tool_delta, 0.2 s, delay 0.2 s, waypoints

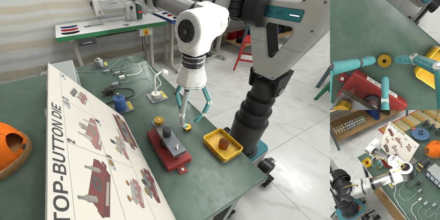R 69 396 406, 0 100 0, 56 0 -83, 41, tips 0 -27 199, 23 13 199, -23 13 199. Base. Camera 444, -1 65 76, 100 2 0

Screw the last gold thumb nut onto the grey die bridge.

R500500502500500501500t500501500i500500500m500501500 B500500500
